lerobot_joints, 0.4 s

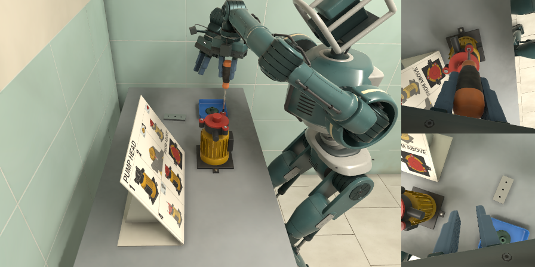R joints 107 78 -81 126 -84 87 29, 404 -288 278, 39 15 -91, 35 -94 -1, 24. L joints 123 -7 -87 78 -60 98 -41, 345 -117 336, 5 5 -100, -79 61 -1, 29. Torso joints 323. Base. Camera 644 824 808, -18 -78 -59, -98 20 3
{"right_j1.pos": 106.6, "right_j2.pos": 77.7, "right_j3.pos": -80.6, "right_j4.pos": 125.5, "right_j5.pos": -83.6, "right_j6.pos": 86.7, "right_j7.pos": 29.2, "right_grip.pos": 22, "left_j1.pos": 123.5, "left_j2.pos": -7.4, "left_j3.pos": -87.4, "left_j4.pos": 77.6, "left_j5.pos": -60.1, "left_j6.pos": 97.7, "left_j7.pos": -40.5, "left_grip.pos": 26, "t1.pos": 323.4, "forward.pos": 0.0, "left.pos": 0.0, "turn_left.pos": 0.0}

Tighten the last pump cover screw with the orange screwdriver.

{"right_j1.pos": 106.7, "right_j2.pos": 77.6, "right_j3.pos": -80.6, "right_j4.pos": 125.3, "right_j5.pos": -83.5, "right_j6.pos": 86.8, "right_j7.pos": 29.1, "right_grip.pos": 22, "left_j1.pos": 117.6, "left_j2.pos": -5.6, "left_j3.pos": -81.3, "left_j4.pos": 81.4, "left_j5.pos": -67.8, "left_j6.pos": 98.6, "left_j7.pos": -94.1, "left_grip.pos": 0, "t1.pos": 322.2, "forward.pos": 0.0, "left.pos": 0.0, "turn_left.pos": 0.0}
